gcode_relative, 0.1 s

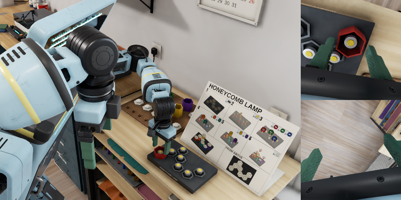R 350 -254 500, 0 0 -100, 0 100 0, 110. L 448 225 68, 0 -1 -100, -79 61 -1, 56. Base. Camera 509 -712 927, -10 83 -55, 99 15 4

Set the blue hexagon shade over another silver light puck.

T2 G91 G1 X-4.7 Y19.1 Z5.8 A0.0 B0.0 C0.5 S56.4
